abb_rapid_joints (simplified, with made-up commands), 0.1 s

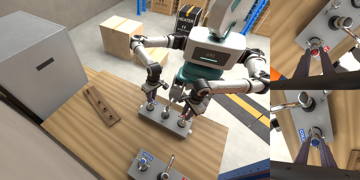R joints 106 48 -96 93 -79 95 165, 488 -256 144, 0 0 -100, 88 -48 0, 26. L joints 102 0 -91 60 -79 95 -164, 519 -27 148, 0 0 -100, -70 -71 0, 26. Torso joints 340. Base. Camera 985 -117 870, -56 -29 -78, -42 91 -3
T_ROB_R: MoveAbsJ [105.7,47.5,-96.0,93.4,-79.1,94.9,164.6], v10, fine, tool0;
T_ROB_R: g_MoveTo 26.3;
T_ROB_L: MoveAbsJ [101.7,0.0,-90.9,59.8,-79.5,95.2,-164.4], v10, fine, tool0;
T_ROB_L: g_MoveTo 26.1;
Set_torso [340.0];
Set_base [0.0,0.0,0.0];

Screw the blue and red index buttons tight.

T_ROB_R: MoveAbsJ [105.7,47.6,-96.0,93.5,-79.1,94.8,165.4], v10, fine, tool0;
T_ROB_R: g_MoveTo 16.3;
T_ROB_L: MoveAbsJ [101.6,0.0,-90.8,59.8,-79.5,95.2,-165.4], v10, fine, tool0;
T_ROB_L: g_MoveTo 16.0;
